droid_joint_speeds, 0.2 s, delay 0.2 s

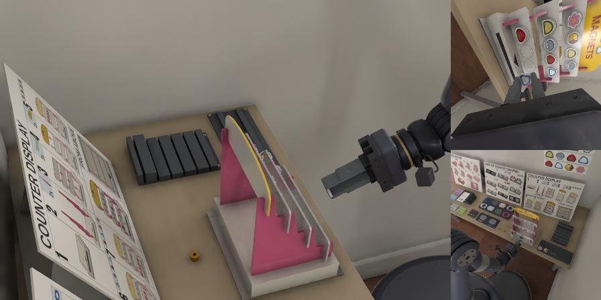R joints -1 46 130 -1 -58 -96, 493 12 81, 89 3 -46, 46 12 88, 22. Torso joints 495. Base. Camera 827 705 788, -15 -75 -65, -98 18 3

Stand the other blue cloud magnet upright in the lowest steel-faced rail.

[-0.11, 0.68, -0.22, -0.04, -1.15, 0.16, 0.83, 0.000, 0.000, 0.000, 0.00]
